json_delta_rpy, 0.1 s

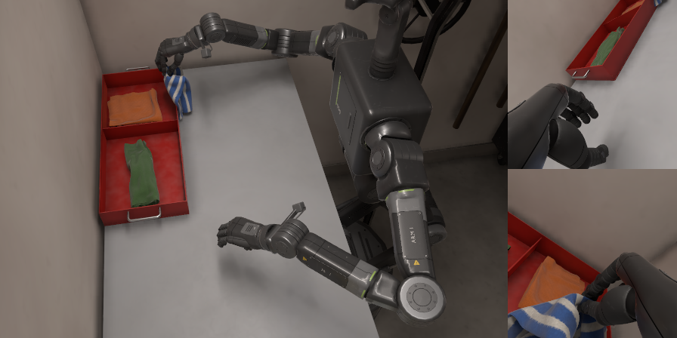R 561 -389 162, 35 -1 -94, 94 -4 35, 0, tips 14 37 125, 21 50 126, 9 52 126, -12 47 122, -28 49 109. L 403 243 94, 21 -15 -97, -76 60 -26, 40, tips 15 -19 124, 21 -74 125, 4 -74 126, -12 -75 122, -28 -77 109. Base. Camera 462 894 1234, -9 -61 -79, -99 15 0

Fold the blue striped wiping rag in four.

{"right": {"position": {"x": 9.1, "y": -0.9, "z": -5.5}, "rotation": {"roll": 0.0, "pitch": 0.3, "yaw": 0.0}}}
